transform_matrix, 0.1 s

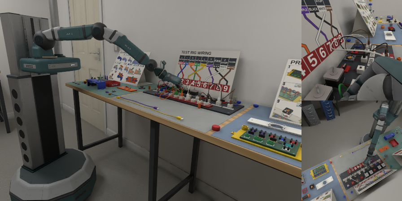R 800 372 57, 22 66 -72, 95 -33 -2, 0, tips 17 40 125, 17 52 126, 7 44 74. Base. Camera 1155 -736 297, -44 86 -27, 89 46 3
matrix: 0.245 0.945 0.215 0.800 0.675 -0.326 0.662 0.372 0.696 -0.017 -0.718 0.057; gripper: 0.000; thumb: 0.017 0.040 0.125; index: 0.017 0.052 0.126; middle: 0.007 0.044 0.074
base: 0.000 0.000 0.000

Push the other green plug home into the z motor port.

matrix: 0.251 0.945 0.211 0.796 0.679 -0.327 0.658 0.371 0.690 -0.022 -0.723 0.037; thumb: 0.016 0.048 0.122; index: 0.018 0.043 0.123; middle: 0.007 0.044 0.072
